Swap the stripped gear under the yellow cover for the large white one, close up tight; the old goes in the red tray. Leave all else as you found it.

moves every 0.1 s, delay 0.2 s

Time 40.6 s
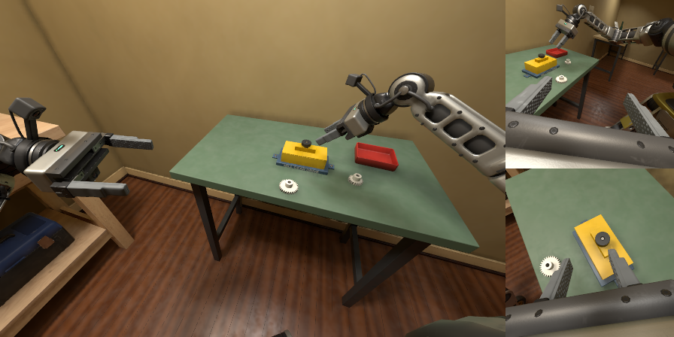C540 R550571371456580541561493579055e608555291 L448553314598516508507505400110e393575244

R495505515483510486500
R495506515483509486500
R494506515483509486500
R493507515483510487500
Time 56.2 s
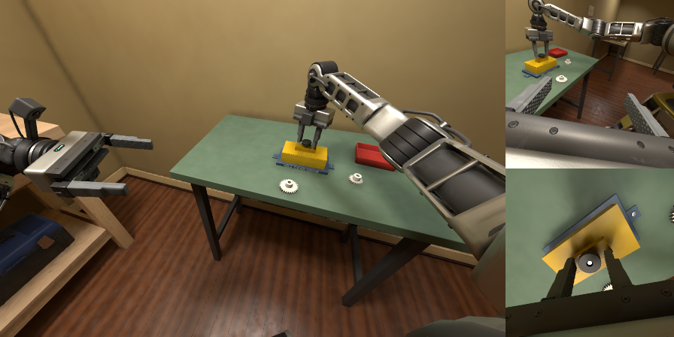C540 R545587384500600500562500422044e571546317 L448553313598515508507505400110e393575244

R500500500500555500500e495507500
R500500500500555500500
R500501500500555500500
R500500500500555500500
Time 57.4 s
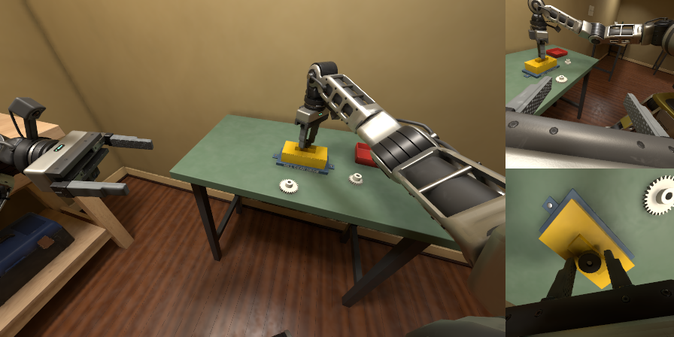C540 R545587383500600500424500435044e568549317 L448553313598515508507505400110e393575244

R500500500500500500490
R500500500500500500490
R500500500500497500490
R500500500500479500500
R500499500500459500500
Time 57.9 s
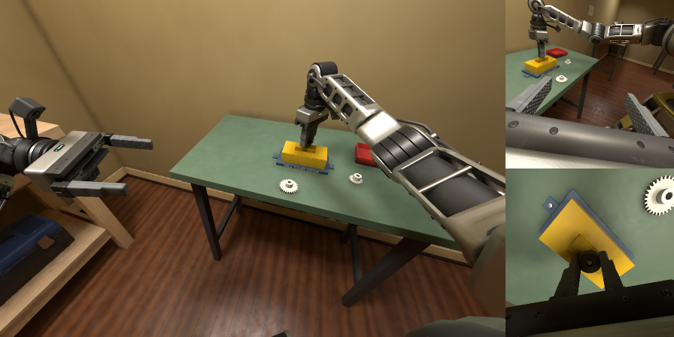C540 R545587383500600500424500434029e568549317 L448553313598515508507505400110e393575244

R500499500500448500500
R500498500500445500500
R500498500500444500500
R500498500500444500500
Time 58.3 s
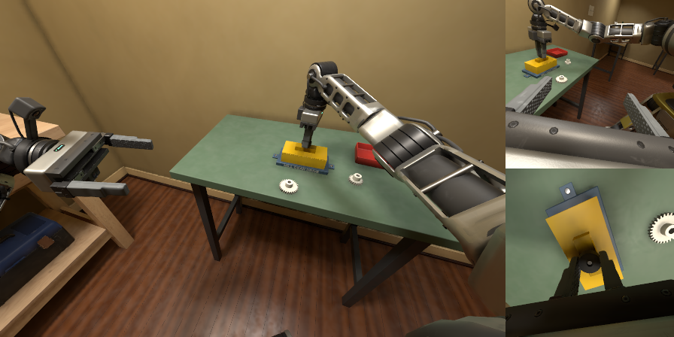C540 R545587383500600500475500403029e569548317 L448553313598515508507505400110e393575244

R500497500500444500500
R500497500500445500500
R500497500500445500500
R500497500500444500500
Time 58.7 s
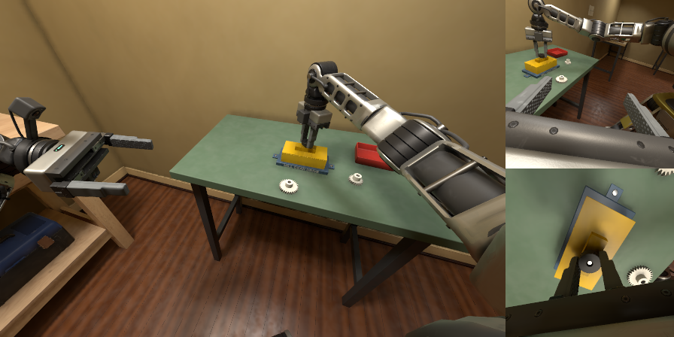C540 R545587383500600500554500416029e571546317 L448553313598515508507505400110e393575244

R500497500500444500500
R500497500500445500500
R500497500500445500500
R500497500501444500500
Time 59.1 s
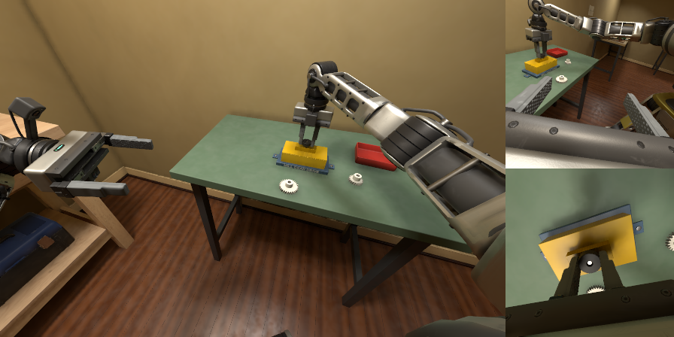C540 R545587383500600500598500481029e571544318 L448553313598515508507505400110e393575244

R500497500501444500500e501500500
R500497500500444500500
R500497500500445500500
R500497500500445500500
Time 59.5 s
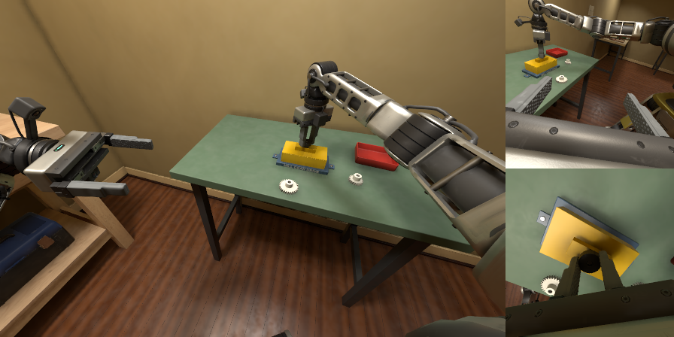C540 R545587383500600500581500559029e572543317 L448553313598515508507505400110e393575244

R500497500500444500500
R500497500500444500500
R500497500500444500500
R500497500500445500500
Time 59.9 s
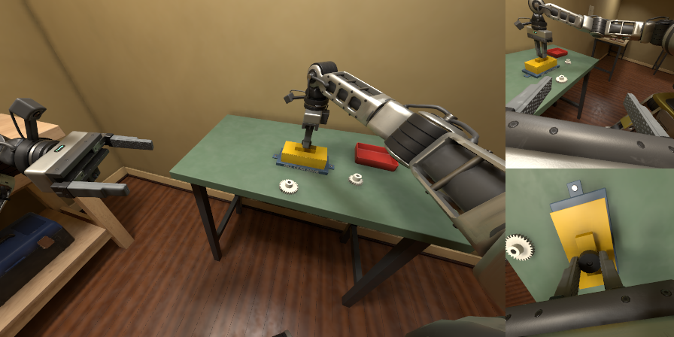C540 R545587383500600500512500599029e573542317 L448553313598515508507505400110e393575244

R500497500500445500500
R500497500500444500500
R500497500500444500500
R500497500500445500500
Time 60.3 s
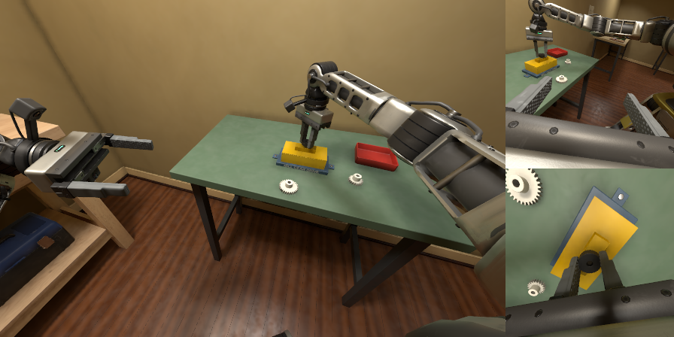C540 R545587383500600500436500577029e573541317 L448553313598515508507505400110e393575244

R500497500500445500500
R500497500500447500500
R500497500500465500500
R500498500500486500500
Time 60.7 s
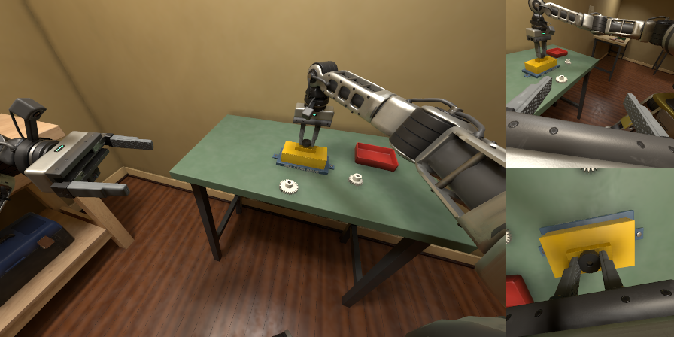C540 R545587383500600500400500497029e573540317 L448553313598515508507505400110e393575244

hold
hold
R500500500
hold
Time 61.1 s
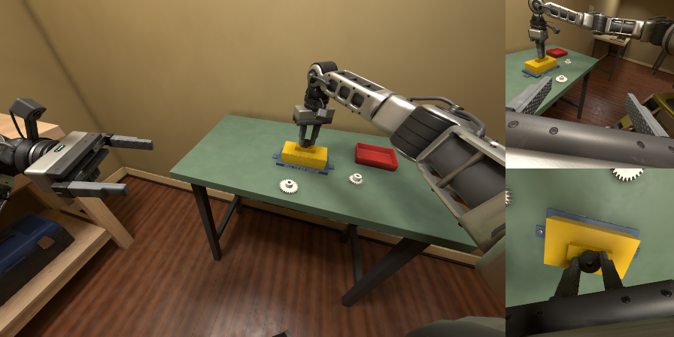C540 R545587383500600500401500485029e573539318 L448553313598515508507505400110e393575244

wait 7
R500500500500500500515
hold
hold
hold
R500499500500512500500
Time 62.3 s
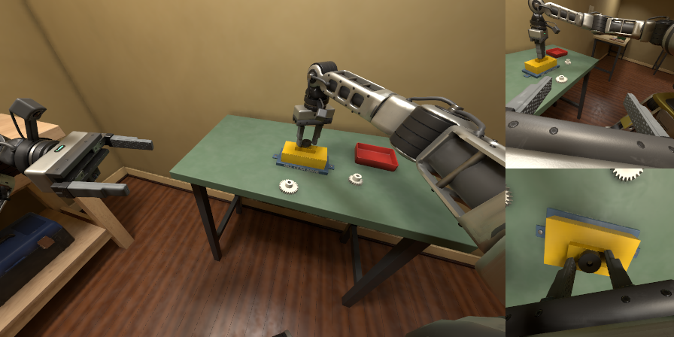C540 R545587383500600500401500485044e573539318 L448553313598515508507505400110e393575244

R500498500500534500500
R500498500500549500500
R500500500500554500500
R500501500500555500500
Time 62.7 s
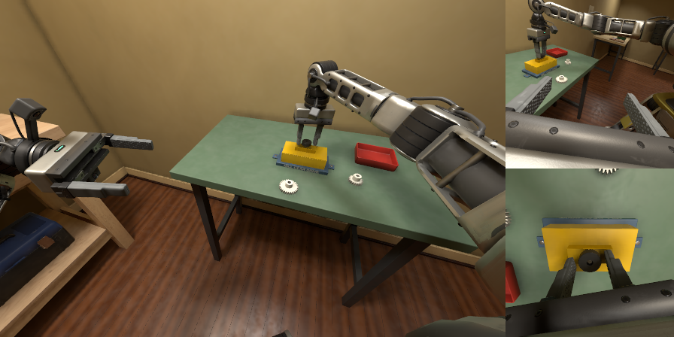C540 R545586384500600500404500526044e573540318 L448553313598515508507505400110e393575244

R500501500500556500500
R500500500500556500500
R500500500500556500500
R500500500500555500500
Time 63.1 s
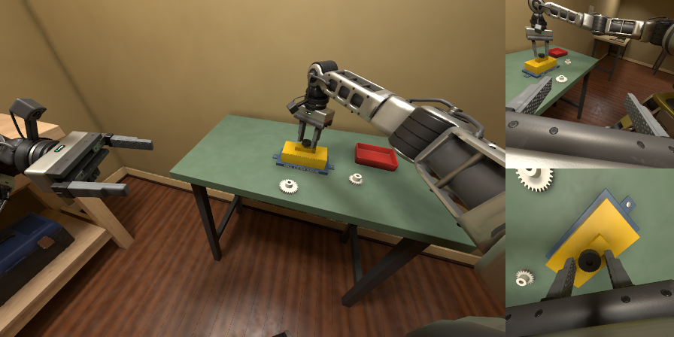C540 R545586384500600500453500588044e573540318 L448553313598515508507505400110e393575244

R500500500500555500500
R500500500500556500500
R500500500500556500500
R500500500500555500500
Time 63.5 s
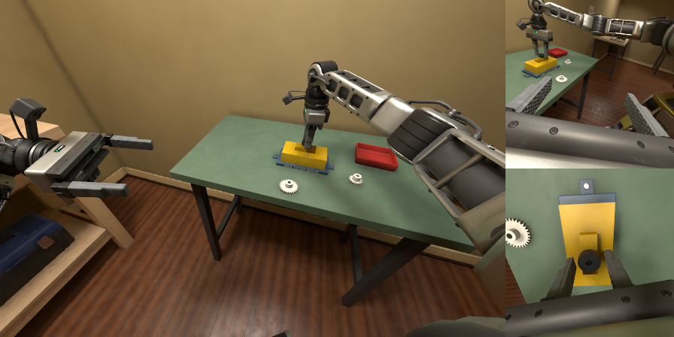C540 R545586384500600500533500594044e573541318 L448553313598515508507505400110e393575244

R499500500500555500500
R499501500500555500500e498506499
R500501500500556500500
R501500500500556500500
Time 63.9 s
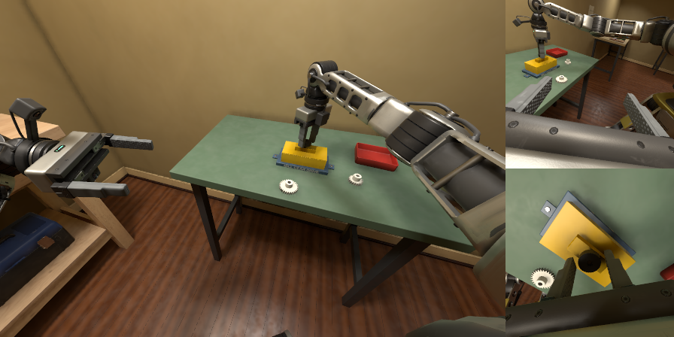C540 R545587384500600500595500531044e572542318 L448553313598515508507505400110e393575244

R500500500500555500500
R500500500500555500500
R500500500500556500500
R500500500500556500500
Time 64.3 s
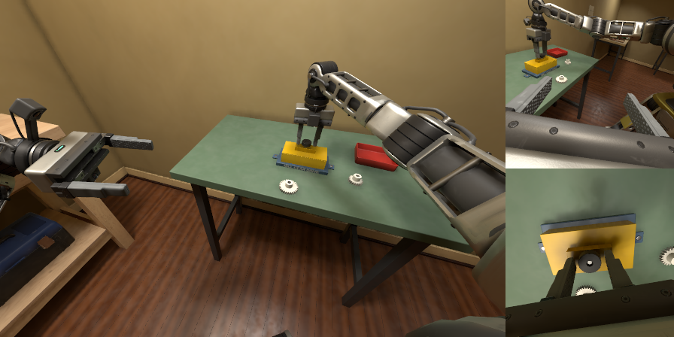C540 R545587384500600500592500461044e572544318 L448553313598515508507505400110e393575244

R500500500500555500500
R500500500500555500500
R500501499500555500500
R500501499499556500500e495506500
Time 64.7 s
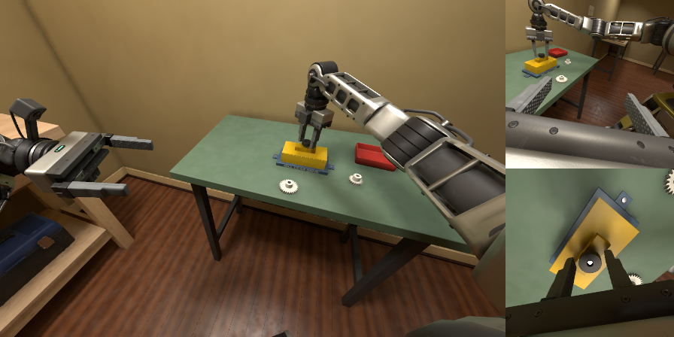C540 R545587384500600500535500406044e571545317 L449553313598515508507505400110e393575244

R500500500500556500500
R500500500500555500500
R500500500500555500500
R500500500500543500500
